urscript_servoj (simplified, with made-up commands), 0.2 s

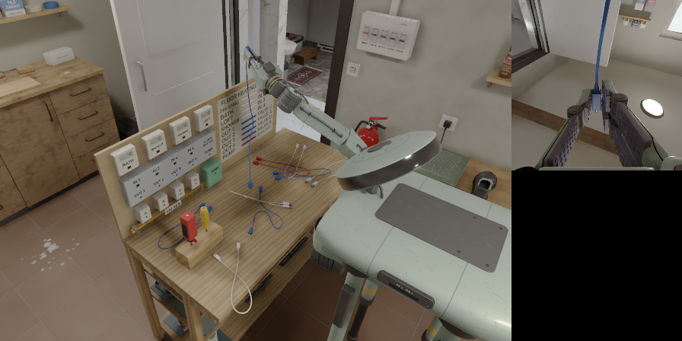R joints 83 110 -50 98 35 -44 56, 782 -257 1445, 91 -24 35, 30 95 -11, 13. Torso joints 589. Base. Camera -45 738 1919, 49 -62 -62, -78 -63 1
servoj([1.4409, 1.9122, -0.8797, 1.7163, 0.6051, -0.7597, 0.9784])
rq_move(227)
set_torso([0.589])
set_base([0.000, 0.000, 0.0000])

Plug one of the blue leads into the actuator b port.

servoj([1.3492, 1.8619, -0.9470, 1.7823, 0.3003, -0.9634, 1.1243])
rq_move(255)
